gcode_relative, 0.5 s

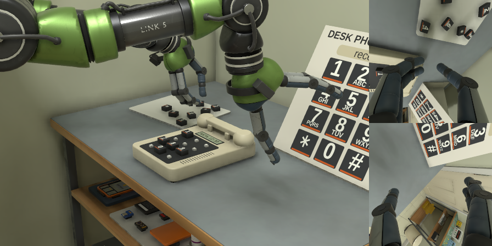R 533 -299 1012, 72 -12 -68, 67 -12 73, 126, tips 0 -75 146, 12 74 147, -12 74 147. L 540 143 933, 37 -8 -92, 82 50 29, 24, tips 0 21 146, 12 -20 146, -12 -20 146. Base. Camera 23 -1002 1339, 36 86 -35, 92 -40 -3

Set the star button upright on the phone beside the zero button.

T1 G91 G1 X0.4 Y-0.2 Z-0.3
T2 G91 G1 X53.0 Y72.0 Z-34.9 A2.8 B20.6 C13.3 S24.2
